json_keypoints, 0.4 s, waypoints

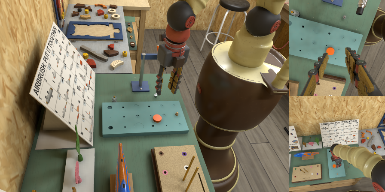R 443 227 159, -1 -1 -100, -94 -34 1, 45. Base. Camera 634 855 713, -13 -72 -68, -99 9 10
{"arm": {"points": [444.2, 228.4, 279.3, 473.8, 237.6, 159.0, 412.8, 215.9, 159.7]}, "base": [0.0, 0.0, 0.000]}

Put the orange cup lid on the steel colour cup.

{"arm": {"points": [460.0, 258.8, 193.2, 490.1, 269.3, 73.1, 429.6, 247.7, 73.3]}}
